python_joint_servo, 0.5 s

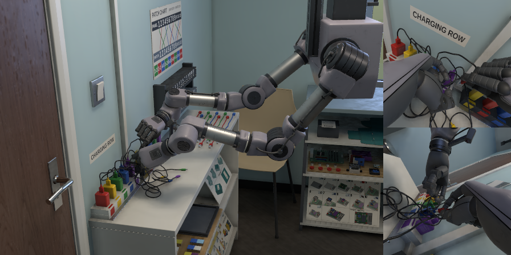R joints 46 -13 51 59 -57 -103, 720 63 138, 59 43 -68, -2 85 52, 0, tips 21 47 123, 22 62 125, 5 34 76, -11 33 67, -26 33 61. L joints 28 -8 78 15 -54 46, 696 108 114, 29 -75 -59, -89 -44 12, 10, tips 16 -29 108, 22 -63 110, 5 -43 74, -11 -40 66, -27 -38 59. Torso joints 457. Base. Camera 426 1647 785, 6 -94 -34, -100 -6 -3
right.servo_j([0.808, -0.232, 0.886, 1.035, -1.000, -1.801])
right.gripper.move(0.000)
right.move_thumb(0.021, 0.047, 0.123)
right.move_index(0.022, 0.062, 0.125)
right.move_middle(0.005, 0.034, 0.076)
right.move_ring(-0.011, 0.033, 0.067)
right.move_little(-0.026, 0.033, 0.061)
left.servo_j([0.494, -0.148, 1.362, 0.262, -0.937, 0.801])
left.gripper.move(0.010)
left.move_thumb(0.016, -0.029, 0.108)
left.move_index(0.022, -0.063, 0.110)
left.move_middle(0.005, -0.043, 0.074)
left.move_ring(-0.011, -0.040, 0.066)
left.move_little(-0.027, -0.038, 0.059)
torso.move(0.457)
base.move(0.000, 0.000, 0.000)

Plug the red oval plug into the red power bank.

right.servo_j([0.776, -0.216, 0.979, 0.934, -1.022, -1.738])
right.move_thumb(0.025, 0.072, 0.108)
right.move_index(0.020, 0.041, 0.115)
right.move_ring(-0.010, 0.033, 0.067)
right.move_little(-0.026, 0.033, 0.060)
left.servo_j([0.477, -0.151, 1.367, 0.250, -0.931, 0.785])
left.move_thumb(0.015, -0.029, 0.108)
left.move_index(0.022, -0.064, 0.110)
